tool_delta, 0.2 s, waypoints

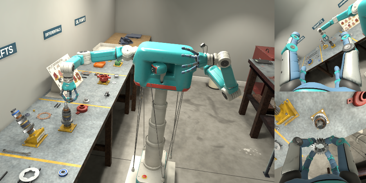R -385 717 1326, 1 100 0, 99 0 12, 36, tips 0 -25 121, 24 0 121, 0 25 121, -25 0 121. L 281 391 1246, -98 14 15, 13 -12 98, 126, tips 0 73 123, 73 0 123, 0 -73 123, -73 0 123. Base. Camera 957, 3 43 90, 100 -6 0

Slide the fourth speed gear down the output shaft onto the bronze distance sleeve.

R511488504500500493485t500530481i459499470m500459469r542499467 L500500500 B500500500
